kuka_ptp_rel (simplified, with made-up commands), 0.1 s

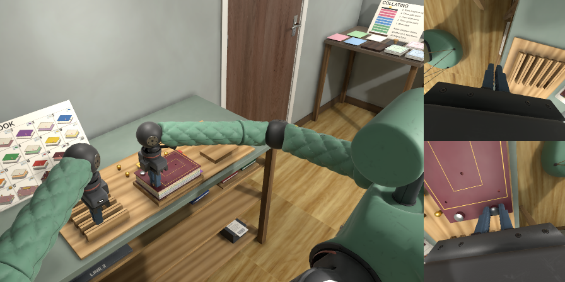R joints 75 15 -72 88 74 -103 157, 813 94 893, 0 0 -100, -100 -2 0, 20. L joints 114 65 -109 115 100 -88 -42, 687 374 1004, 1 0 -100, 100 0 1, 6. Torso joints 581. Base. Camera -32 616 1733, 60 -57 -56, -70 -72 -1

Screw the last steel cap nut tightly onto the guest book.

R: PTP_REL {A1 0.41, A2 0.12, A3 -0.58, A4 -0.02, A5 0.48, A6 0.46, A7 -10.09}
R: GRIP(34.9)
L: GRIP(7.8)
